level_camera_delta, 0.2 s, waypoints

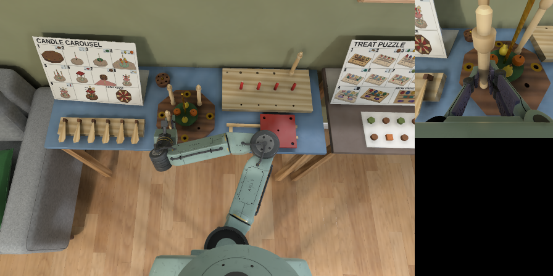R -160 1135 474, 2 57 82, 100 0 -2, 17. Base. Camera 1236, 0 94 33, 100 0 0

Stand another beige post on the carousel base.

R500504500501500500517 B500500500
